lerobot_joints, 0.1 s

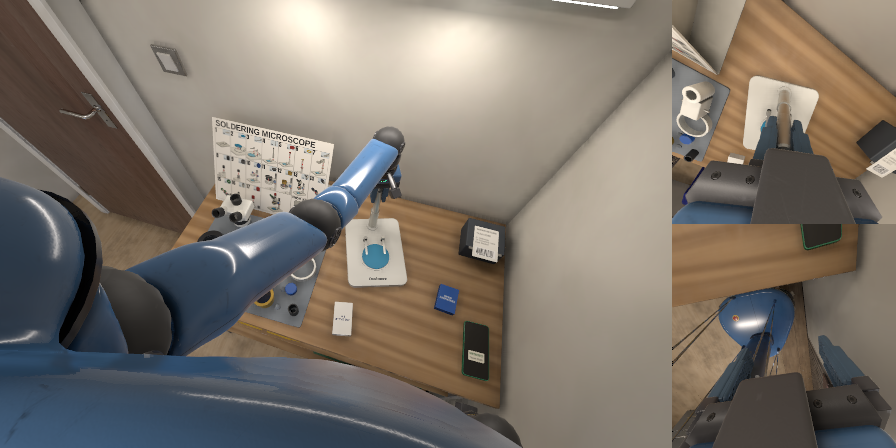R joints 8 -53 136 0 -80 -8, 136 -222 147, 5 0 -100, 0 -100 0, 94. L joints -15 45 42 0 -87 37, 660 63 187, 0 0 -100, 37 -93 0, 21. Torso joints 831. Base. Camera 96 21 941, 49 15 -86, 30 -95 0
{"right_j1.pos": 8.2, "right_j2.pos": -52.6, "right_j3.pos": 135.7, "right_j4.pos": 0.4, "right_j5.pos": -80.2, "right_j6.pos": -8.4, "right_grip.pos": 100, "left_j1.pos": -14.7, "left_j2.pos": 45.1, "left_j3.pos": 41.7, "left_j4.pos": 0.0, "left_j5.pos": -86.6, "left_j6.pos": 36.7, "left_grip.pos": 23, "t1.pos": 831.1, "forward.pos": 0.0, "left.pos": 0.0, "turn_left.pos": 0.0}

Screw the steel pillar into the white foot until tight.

{"right_j1.pos": 8.5, "right_j2.pos": -52.7, "right_j3.pos": 135.7, "right_j4.pos": 0.5, "right_j5.pos": -80.2, "right_j6.pos": -8.6, "right_grip.pos": 100, "left_j1.pos": -14.9, "left_j2.pos": 45.2, "left_j3.pos": 41.6, "left_j4.pos": -0.4, "left_j5.pos": -86.7, "left_j6.pos": 11.4, "left_grip.pos": 12, "t1.pos": 831.1, "forward.pos": 0.1, "left.pos": -0.1, "turn_left.pos": 0.0}
